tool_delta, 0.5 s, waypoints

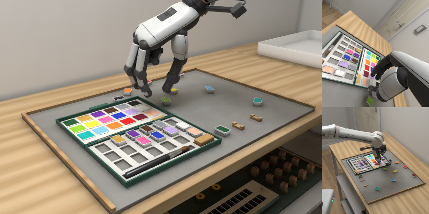R -12 260 703, -10 99 12, -94 -5 -35, 30, tips 21 41 176, 34 92 178, 9 93 178, -14 57 94, -30 56 85. Base. Camera 339, 0 41 91, 100 1 0

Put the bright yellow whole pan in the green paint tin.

R384428532503517489501t500500500i500500500m500500500r500501499l500500500 B500500500
